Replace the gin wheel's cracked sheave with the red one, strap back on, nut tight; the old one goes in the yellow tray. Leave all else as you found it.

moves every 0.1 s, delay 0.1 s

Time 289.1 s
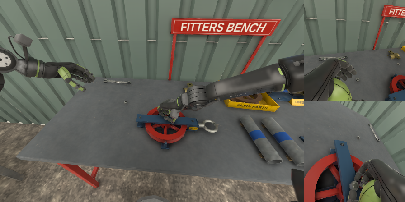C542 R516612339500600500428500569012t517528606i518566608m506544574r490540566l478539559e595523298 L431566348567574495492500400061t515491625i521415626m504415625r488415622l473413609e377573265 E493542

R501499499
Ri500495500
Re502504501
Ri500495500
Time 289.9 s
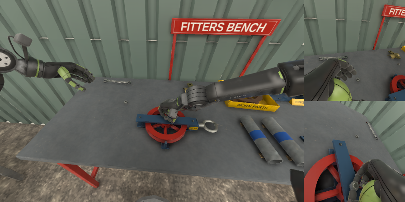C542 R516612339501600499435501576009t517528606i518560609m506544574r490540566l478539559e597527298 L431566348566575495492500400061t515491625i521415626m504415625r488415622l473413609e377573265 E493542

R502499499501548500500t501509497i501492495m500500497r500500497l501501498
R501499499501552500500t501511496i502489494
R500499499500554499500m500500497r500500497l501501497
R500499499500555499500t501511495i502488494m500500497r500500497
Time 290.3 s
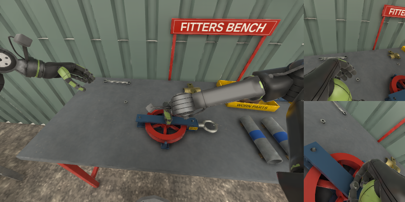C542 R516612338499600499510501600006t517531606i518559608m506544571r490540563l479540557e586537308 L431566348566575495492500400061t515491625i521415626m504415625r488415622l473413609e377573265 E493542

R500498499500555498500m500500497l500500498e449496519
R500498499500554498500m500500497r500500497l500500498
R500499499500554499500e456500511
R500499499500554499500m500500497r500501497l500501498e459492506
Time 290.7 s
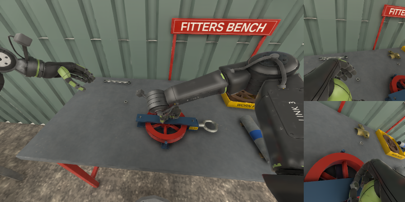C542 R516612338499600500579501561005t517531607i518560608m506544567r490540560l479540554e567537315 L431566348567574495492500400061t515491625i521415626m504415625r488415622l473413609e377573265 E493542

R500499499499554499500e464493503
R500498499499555499500m500500497r500501498l500501498
R500498500499555500500
R499499500500555500500
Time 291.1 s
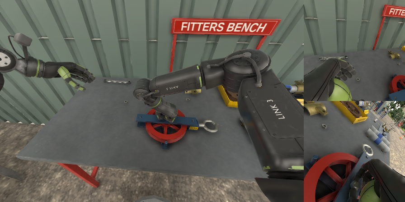C542 R516612337500600500599500486005t517532607i518560609m506544564r490541557l478541552e557538316 L431566348567574495492500400061t515491625i521415626m504415625r488415622l473413609e377572265 E493542

R499499500500554500500m500501498r500501499l500501499
R499498501500554500500
R499498501500555500500
R500498501500555501500
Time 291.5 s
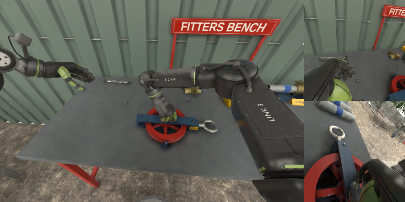C542 R515612337501600500558500419006t518532606i518560609m506545562r490542557l478542551e557544317 L431566348567575495492500400061t515491625i521415626m504415625r488415622l473413609e377572265 E493542

R500498502500554501500
R500498502500554500500
R501498502500555500500
R501498502500556501500
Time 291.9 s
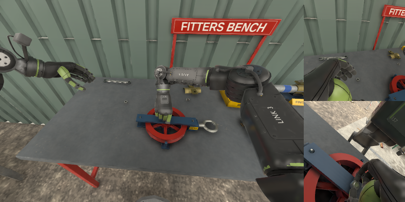C542 R515612338501600500482500402006t518532606i518560609m506545562r490542557l478542551e570546316 L431566348567574495492500400061t515491625i521415626m504415625r488415622l473413609e377573265 E493542

R501498502500555501500
R501498502500555500500e545491481
R502499501500555500500
R502499501501553500500
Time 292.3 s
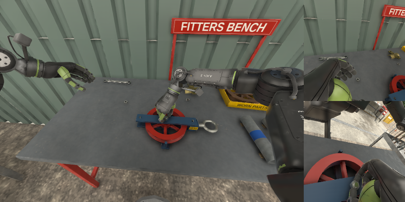C542 R515613338501600499416501445006t518532606i518560609m506545562r490542557l478542551e588544308 L431566348567574495492500400061t515491625i521415626m504415625r488415622l473413609e377573265 E493542

R502498501501535501500
R501498500500514502500
hold
R501499500501501500500
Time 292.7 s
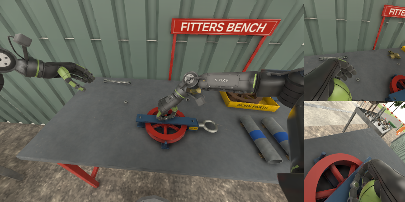C542 R516613338500600499404500473006t518532606i518560609m506545562r490542557l478542551e595541304 L431566348567574495492500400061t515491625i521415626m504415625r488415622l473413609e377573265 E493542

hold
R501498500
Rt500507497i502490495r500501499
Rt500503498i501496498
R501499500t500499500i500501500r500499500
Rt500496501i500502500r500499501
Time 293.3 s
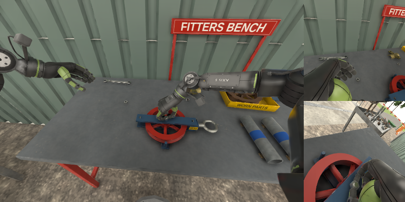C542 R516613339500600500404500474006t518532607i518561609m506545562r490543556l478542551e595541304 L431566348567574495492500400061t515491625i521415626m504415625r488415622l473413609e377573265 E493542

R501499500500497500500t499494501i499504499
R500499499500480500500
R499499499501459501500t500500499
R498499499501448501500i500502500m500499502r500500501l500499501
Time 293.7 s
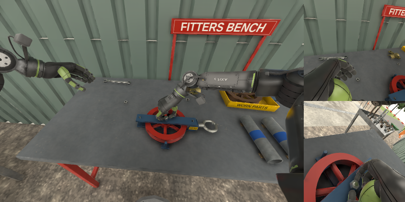C542 R515613339501600500411501455014t517526608i517565608m506545562r490542557l478542551e589544308 L431566348566575495492500400061t515491625i521415626m504415625r488415622l473413609e376573265 E493542

R499499498500446501500i500501500m500499506r500499504l500500503
R499499497500445500500l500499504e451503518
R499499497501446500500m500500506l501497504
R500498497501446500500i500499499m500500506r500499505l501498504
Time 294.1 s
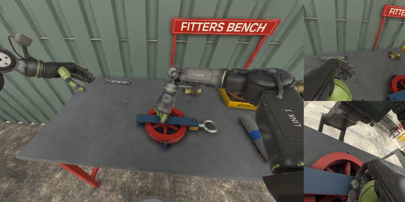C542 R515613338500600500461500408012t518528606i517566608m506544567r490541560l478541554e575546314 L431566348566575495492500400061t515491625i521415626m504415625r488415622l473413609e377573265 E493542

R501499497500446500500m500500505
R502499498501446500500r500500504e466489503
R502500498501446500500m500500502l500500502e471482500
R502499498501446500500
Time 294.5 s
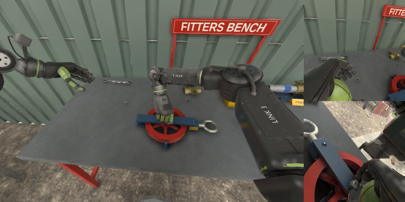C542 R515612337499600500540500408011t518528606i517566608m506544573r490540565l478539558e560544317 L431566348567574495492500400061t515491625i521415626m504415625r488415622l473413609e377573265 E493542

R503499498500446500500
R503499499500446500500e495486497
R503500499500446500500
R502499500500447501500
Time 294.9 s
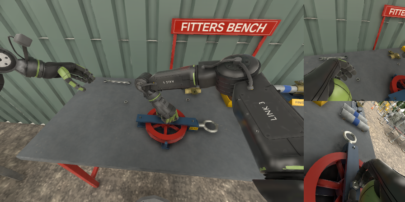C542 R515612337500600500597500475011t518528606i517566608m506544574r490540566l478539559e555536316 L431566348567574495492500400061t515491625i521415626m504415625r488415622l473413609e377573265 E493542

R502499500500447501500
R502499500501447501500e519483493
R502500500501446501500e527488493
R502499500500447500500
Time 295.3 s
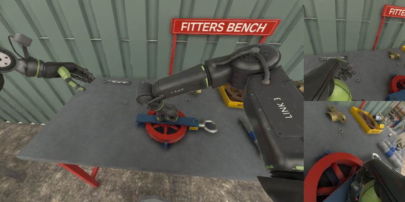C542 R515612338500600500585500553011t518528606i517566608m506544574r490540566l478539559e564530313 L431566348567574495492500400061t515491625i521415626m504415625r488415622l473413609e377573265 E493542

R502499501500447500500
R501499501500446501500
R501499500500446501500
R501499500500446501500t499500500
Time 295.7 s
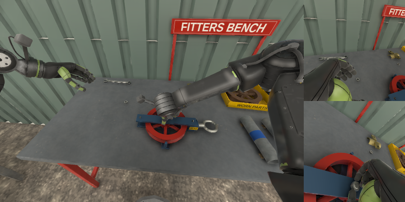C542 R516612338500600499531501595012t518528606i517566608m506544574r490540566l478539559e577529310 L431566348567574495492500400061t515491625i521415626m504415625r488415622l473413609e377573265 E493542

R501499501500447502500e544503477
R500498501500452502500
R500498501500458501500
R500499501500464501500e509492490
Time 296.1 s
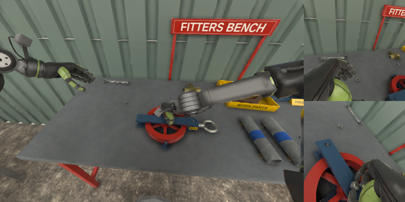C542 R515612338501600499455501590012t517528607i517566607m506544574r490540566l478539559e595530301 L431566348567575495492500400061t515491625i521415626m504415625r488415622l473413609e376573265 E493542

R500498502501479502500
R500498501501493501500
hold
hold
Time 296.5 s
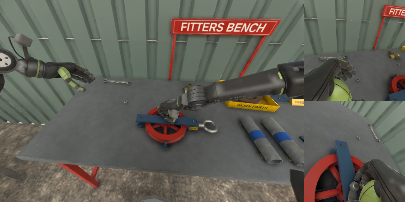C542 R515612339500600500428500569012t517528607i517566607m506544574r490540566l478539559e597528298 L431566348567575495492500400061t515491625i521415626m504415625r488415622l473413609e377573265 E493542

Ri500495500
Re503504500
Re505508500
R501499499500503500500i500495500e504511501
R501500499500518499500e505521505
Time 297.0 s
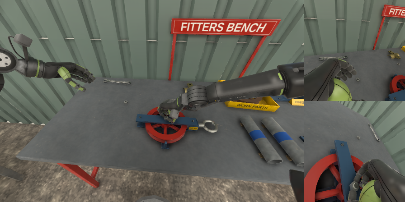C542 R516612339500600500429500570010t517528607i518561608m507544574r490540566l478539559e599531298 L431566348566575495492500400061t515491625i521415626m504415625r488415622l473413609e377573265 E493542

R502500499500534499500i500495500e502529510
R503500499500545500500t501505498i501497498m500500499
R502500499500550500500t501509497i501494496m500500497r500500497l501500497
R501499498500553499500t501512495i502491494
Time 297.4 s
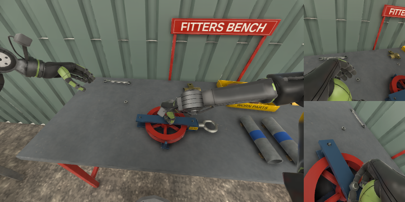C542 R516612338500600499473501596007t517529606i518559608m507544574r490540566l478539559e594539304 L431566348566575495492500400061t515491625i521415626m504415625r488415622l473413609e377573265 E493542

R501499498501555499500m500500497r500500497
R500499499500555499500t501511495i502489494m500500497r500500497l501501498
R500498499500554499500m500500497l501501498
R500499499500554498500m500500497r500500497l500500498e451492512
